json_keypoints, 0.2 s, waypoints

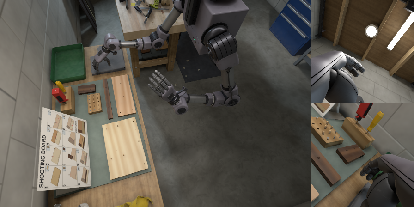R 620 -240 97, 2 2 -100, 95 30 2, 83, tips 15 -2 125, 25 97 126, 5 97 125, -15 96 122, -38 94 107. L 342 232 482, 55 -76 35, -15 -51 -85, 84, tips 15 3 124, 25 -97 126, 5 -97 125, -15 -97 122, -38 -95 107. Base. Camera 486 715 1109, -15 -47 -87, -97 25 2
{"right": {"points": [618.0, -241.8, 217.2, 570.8, -255.5, 96.1, 669.2, -224.3, 98.3], "thumb": [14.8, -1.5, 124.5], "index": [25.0, 96.6, 125.7], "middle": [5.0, 97.0, 125.4], "ring": [-15.2, 96.2, 121.7], "little": [-38.0, 94.3, 107.0]}, "left": {"points": [275.4, 322.4, 439.4, 333.6, 205.2, 437.3, 349.5, 257.9, 526.0], "thumb": [15.5, 2.9, 124.4], "index": [25.0, -96.6, 125.7], "middle": [5.0, -96.5, 125.3], "ring": [-15.3, -97.0, 121.8], "little": [-38.1, -94.7, 106.9]}, "base": [0.0, 0.0, 0.000]}

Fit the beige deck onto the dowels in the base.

{"right": {"points": [608.6, -236.6, 217.1, 566.0, -252.5, 95.5, 656.9, -213.0, 99.0], "thumb": [14.8, 3.5, 124.5], "index": [25.0, 95.6, 125.7], "middle": [5.0, 98.0, 125.4], "ring": [-15.4, 94.2, 121.7], "little": [-38.0, 93.4, 107.0]}, "left": {"points": [295.2, 323.1, 422.9, 347.8, 206.4, 405.7, 365.7, 240.8, 493.3], "thumb": [15.5, -6.1, 125.4], "index": [25.0, -92.6, 125.7], "middle": [5.0, -94.6, 125.3], "ring": [-15.5, -94.1, 121.8], "little": [-37.5, -93.6, 107.0]}}
